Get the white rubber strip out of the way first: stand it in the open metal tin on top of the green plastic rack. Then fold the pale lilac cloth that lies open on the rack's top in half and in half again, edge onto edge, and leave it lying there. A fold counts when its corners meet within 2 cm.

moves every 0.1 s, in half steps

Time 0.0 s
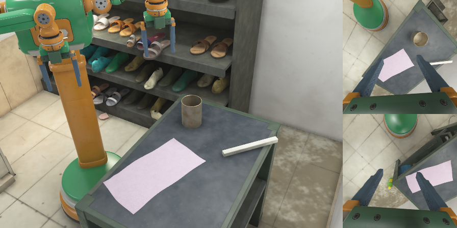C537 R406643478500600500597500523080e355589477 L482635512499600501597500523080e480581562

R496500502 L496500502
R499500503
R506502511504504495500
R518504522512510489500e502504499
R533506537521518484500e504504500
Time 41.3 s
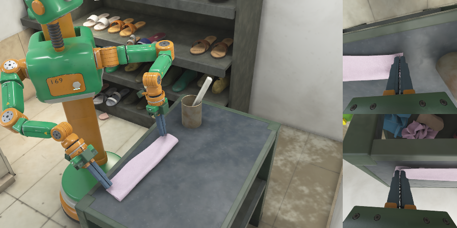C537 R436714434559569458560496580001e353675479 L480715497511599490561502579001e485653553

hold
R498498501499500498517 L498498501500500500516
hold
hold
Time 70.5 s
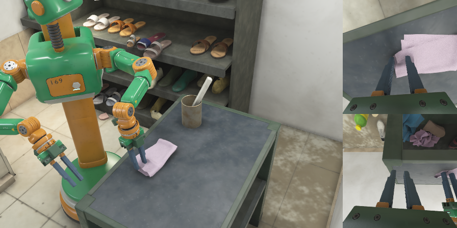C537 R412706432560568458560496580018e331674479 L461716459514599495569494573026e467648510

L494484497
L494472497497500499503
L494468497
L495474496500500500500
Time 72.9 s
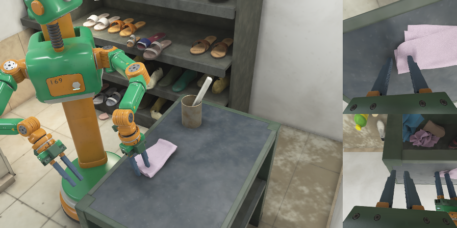C537 R412706432560568458560496580018e331674479 L463718454517598498568490573036e462651505

L504506507
L509506513500502500464
L515506519
L518504522502500499500
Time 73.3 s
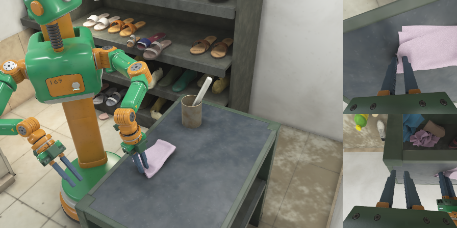C537 R412706432560568458560496580018e331674479 L465718456517598497568490573006e464651507

R501500502 L510506515
hold
hold
hold
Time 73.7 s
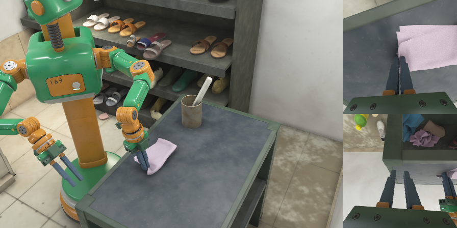C537 R412706432560568458560496580018e331674479 L466718457517598498568490573002e466650508

hold
L503488505
L502472508498500501500
L502466512496500505500
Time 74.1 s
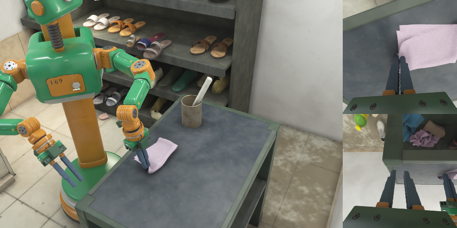C537 R412706432560568458560496580018e331674479 L466716458517599497568490573002e467649509

L500470518494500506500
R499498503 L499482514496500505500
hold
hold
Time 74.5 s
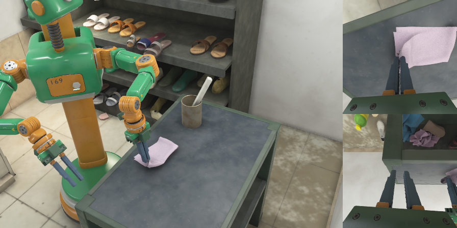C537 R412706432560568458560496580018e331674479 L466712460514599494568495573002e470647513

hold
L507482517
L517464532
L522456542
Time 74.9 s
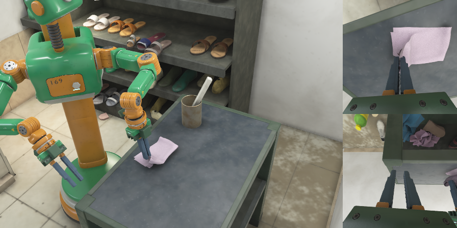C537 R412706432560568458560496580018e331674479 L468708463514599494568495573002e472646516

L522456545
L523456547
L523458549
L524460550
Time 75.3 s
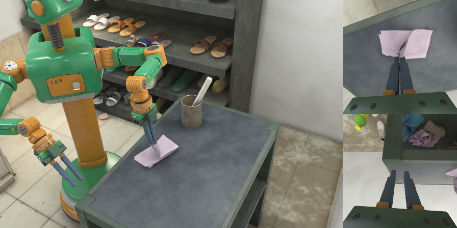C537 R412706432560568458560496580018e331674479 L473699472514599494568495573002e478643525

L523462551
L523464551
L523466551e513492541
L523468547
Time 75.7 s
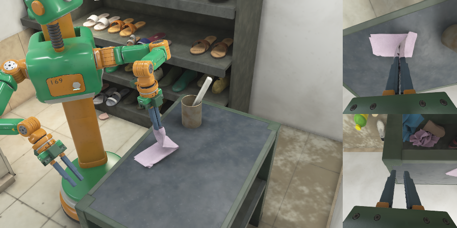C537 R412706432560568458560496580018e331674479 L478692482513599494568495573002e481642535

L518474538
L509484525
hold
hold
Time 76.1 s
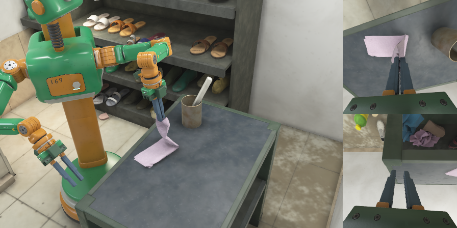C537 R412706432560568458560496580018e331674479 L481688487513599494568495573002e482642539

L498500501
hold
L497502499
L485514490
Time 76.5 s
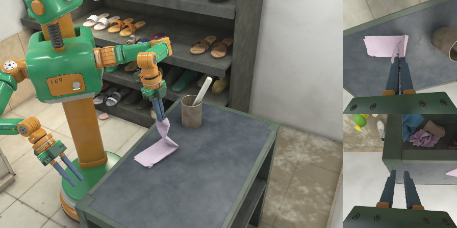C537 R412706432560568458560496580018e331674479 L481688487514599495568495573002e482642539

L473526478
L464534471
L461538469
L462540470
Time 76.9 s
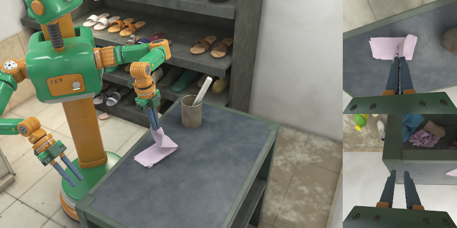C537 R412706432559568458561496580018e331674479 L475695482514599495568494573002e481642533

L464540471
L465540473
L468540474
L472538476
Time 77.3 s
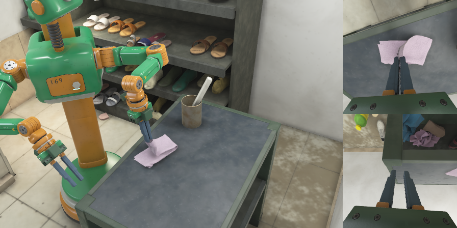C537 R412706432559568458561496580018e331674479 L468704476514599495568494573002e478644526

L476536481
L478532484
L482528487
L489518492
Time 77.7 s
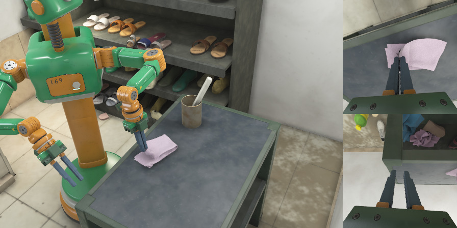C537 R412706432560568458560496580018e331674479 L464711472514599495568494573002e476646521

L495506498
hold
hold
hold
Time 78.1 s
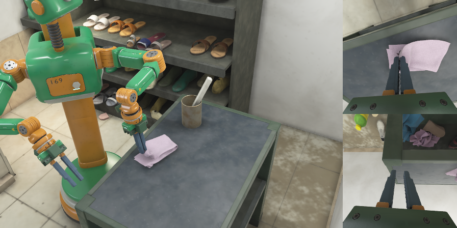C537 R412706432560568458560496580018e331674479 L463712471514599495568494573002e476647521

L504492491500502500500
L509486482e489490488
L504490482500504500500
L498498488499508498500
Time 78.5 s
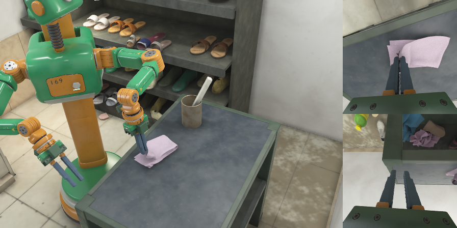C537 R412706432560568458560496580018e331674479 L464710468513599495569494572002e475645519

L493504495499510498500
L492508497498510501500
L491510500498510501500
L491510500500510500500
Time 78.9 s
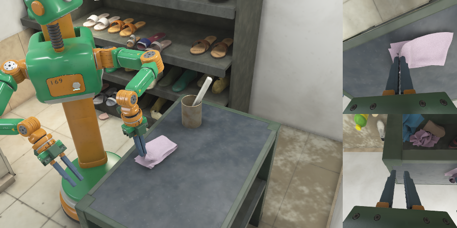C537 R412706432560568458560496580018e331674479 L463712467513599493574495567002e474646519

L491508500500510500500
L492506502500508500500
L495504503
hold
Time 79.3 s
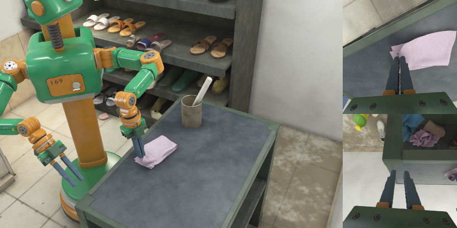C537 R412706432560568458560496580018e331674479 L462713467513599493578494563002e474647518

hold
hold
L504504498
L507510496
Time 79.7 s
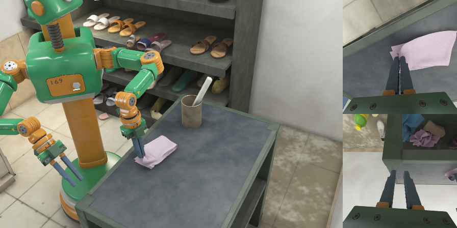C537 R412706432560568458560496580018e331674479 L462713467513599493578494563002e474647518

L507514496
L505512497500500500518
L497506495
L489500492500500500514
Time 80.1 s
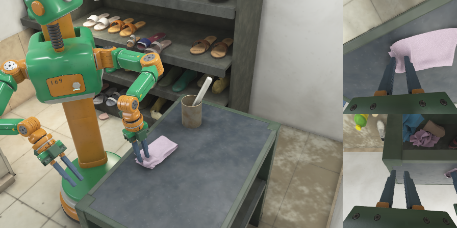C537 R412706432560568458560496580018e331674479 L463716466513599493578494563020e474648517

L487498493
L491494496497500499505
L493480495
L494464492500500500504
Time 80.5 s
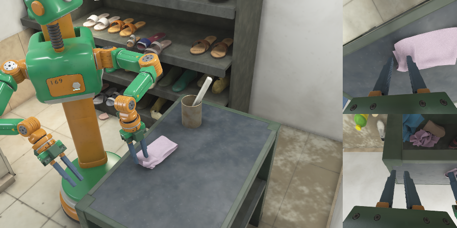C537 R412706432560568458560496580018e331674479 L461714464513599492578495563032e473647516

L493458490
L494464492
L496478497
hold
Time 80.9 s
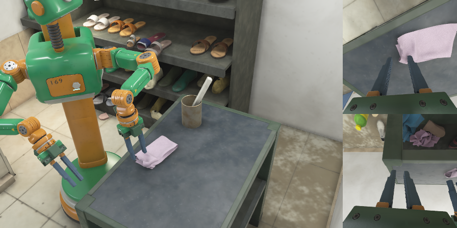C537 R412706432560568458560496580018e331674479 L460707462513599493578494563036e471645515

hold
hold
L488502515496500505497
L477504530493500508500
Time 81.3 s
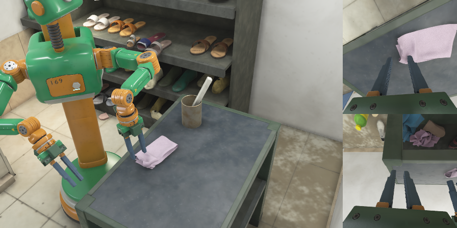C537 R412706432560568458560496580018e331674479 L460707463512599492578496563036e472645516

L475506538491500509500
L475510538492500511497
L481522528e517508523
L491532516498500505500e507508510
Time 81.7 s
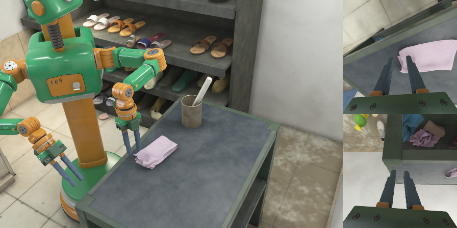C537 R412706432560568458560496580018e331674479 L455709470506599486578504563030e477646523

L495536507
L497532504
L499518503
L498506501
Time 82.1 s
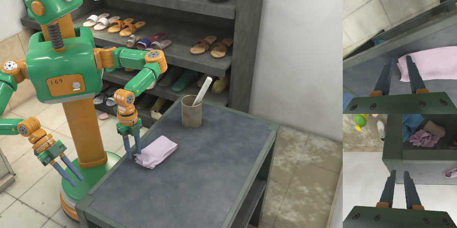C537 R412706432560568458560496580018e331674479 L455716471505599486578505563030e477648523

hold
hold
hold
hold
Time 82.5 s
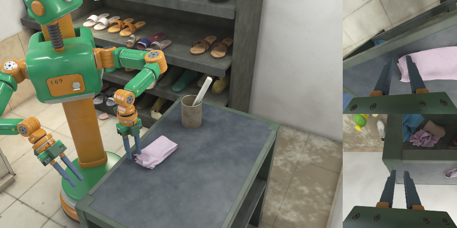C537 R412706432560568458560496580018e331674479 L454716471504599486578505563030e477648523

hold
L499502503
L499506503
L499506503
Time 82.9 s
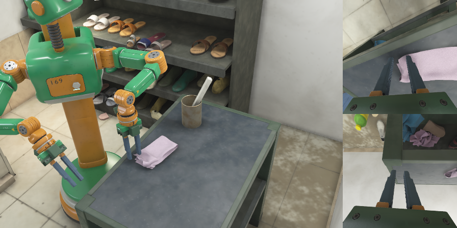C537 R412706432560568458560496580018e331674479 L454717471504599486578505563030e477649523

L498504501
L498502501
L498502501
hold
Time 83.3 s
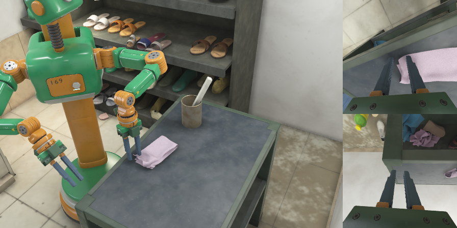C537 R412706432560568458560496580018e331674479 L454718471504599486578505563030e477649523

hold
hold
L505500504
L509500509500500500470
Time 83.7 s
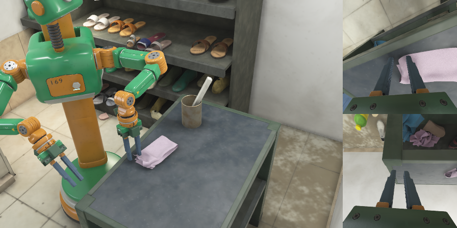C537 R412706432560568458560496580018e331674479 L455718471504599486578505563030e478649523

L514502513
L514502513
hold
R498500501
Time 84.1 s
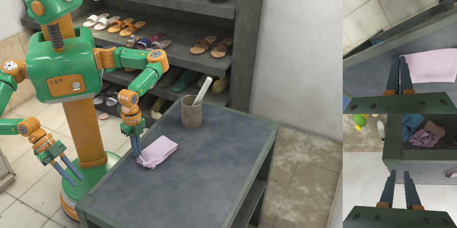C537 R412706432560568458560496580018e331674479 L457718473504599486578506562002e479649526

L499502503
hold
hold
L501486502
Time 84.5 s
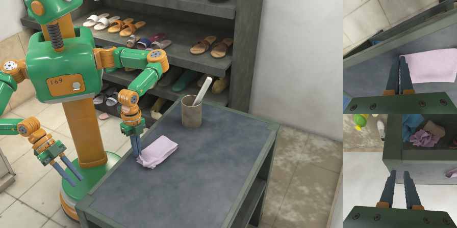C537 R412706432560568458560496580018e331674479 L457718473504599486578506563002e479649526

L501474502501496497500
L503476501503492496500
L502486499503490496500
L504494498503488496500
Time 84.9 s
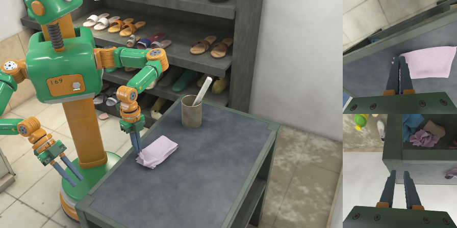C537 R412706432560568458560496580018e331674479 L458714473507599487575503566002e479648525

L504494498503488496500
L504494498503488496500
L504494498503490496500
hold
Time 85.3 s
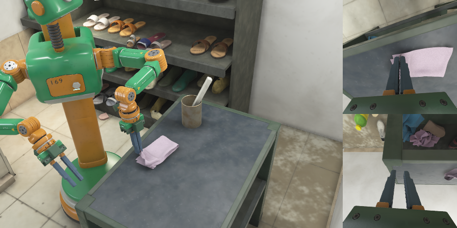C537 R412706432560568458560496580018e331674479 L459713472510599490570501572002e477647523

L501498502500498500500
L499500503
hold
L498500501
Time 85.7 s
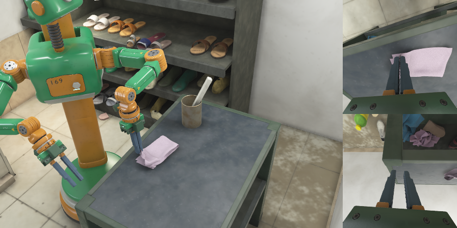C537 R412706432560568458560496580018e331674479 L459713472510599490569500573002e477647523

hold
hold
L503504496
L505510493
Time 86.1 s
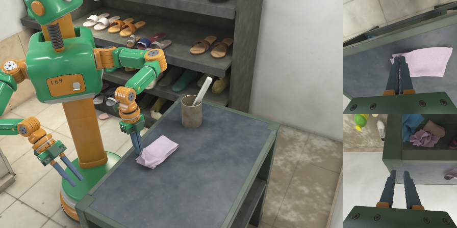C537 R412706432560568458560496580018e331674479 L459713472510599490569500573002e477647523

L504514491
L503514492
L502512495
L498512496500500500518
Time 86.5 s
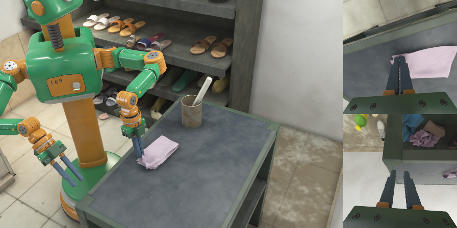C537 R412706432560568458560496580018e331674479 L460716470510599491569500573002e477648521

L493506495
L489502492500500500513
L488500490
L488500490
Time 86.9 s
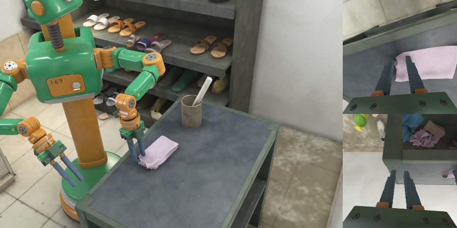C537 R412706432560568458560496580018e331674479 L459717468510599491569500573027e475649519

L487498489
L486500487
L486500487
L486502487
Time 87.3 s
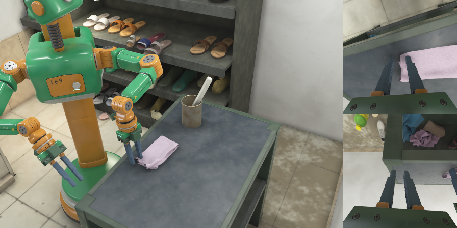C537 R412706432560568458560496580018e331674479 L456717466510599491569500573027e473649516

L488502490
L493502495
L496502497
L497498499499500498504
